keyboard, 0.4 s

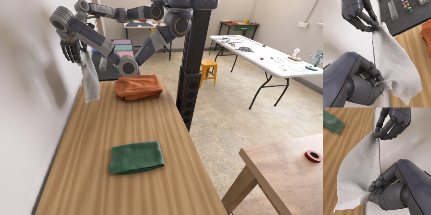R -467 322 970, 0 100 0, -10 0 -99, 0, tips 16 37 126, 23 52 126, 4 52 126, -13 47 122, -28 49 110. L -423 322 779, 0 100 -1, 50 0 -86, 0, tips 16 -42 122, 21 -58 125, 4 -56 124, -12 -52 122, -28 -54 110. Base. Camera 1507, 2 62 78, 100 -4 0

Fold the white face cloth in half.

L> f1 w1
